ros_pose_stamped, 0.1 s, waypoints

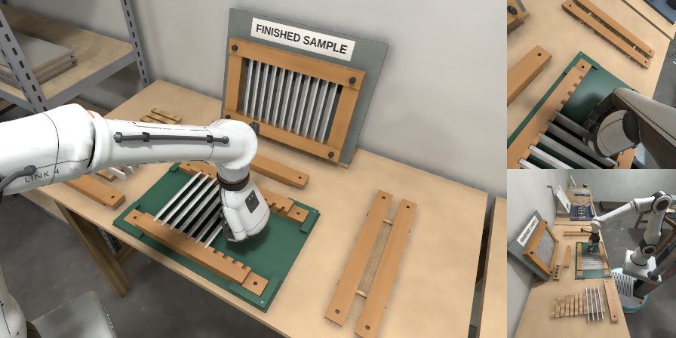R 525 142 34, -21 54 -81, 32 -75 -58, 0, tips 21 56 176, 34 77 178, 10 77 178, -14 60 79, -31 60 72. Base. Camera 283 -320 736, 40 58 -71, 82 -57 0
pose: {position: {x: 0.5251, y: 0.1425, z: 0.0342}, orientation: {x: -0.933, y: -0.190, z: 0.049, w: 0.301}}
gripper: {position: 0.0000}
thumb: {thumb_x: 0.0215, thumb_y: 0.0559, thumb_z: 0.1758}
index: {index_x: 0.0340, index_y: 0.0768, index_z: 0.1778}
middle: {middle_x: 0.0095, middle_y: 0.0775, middle_z: 0.1775}
ring: {ring_x: -0.0141, ring_y: 0.0602, ring_z: 0.0795}
little: {little_x: -0.0310, little_y: 0.0596, little_z: 0.0723}
base: {forward: 0.0000, left: 0.0000, turn_left: 0.000}

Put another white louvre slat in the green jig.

pose: {position: {x: 0.5249, y: 0.1426, z: 0.0333}, orientation: {x: -0.933, y: -0.190, z: 0.049, w: 0.301}}
thumb: {thumb_x: 0.0214, thumb_y: 0.0547, thumb_z: 0.1759}
index: {index_x: 0.0339, index_y: 0.0780, index_z: 0.1778}
middle: {middle_x: 0.0094, middle_y: 0.0785, middle_z: 0.1776}
ring: {ring_x: -0.0143, ring_y: 0.0606, ring_z: 0.0791}
little: {little_x: -0.0304, little_y: 0.0595, little_z: 0.0722}
base: {forward: -0.0001, left: 0.0002, turn_left: 0.000}
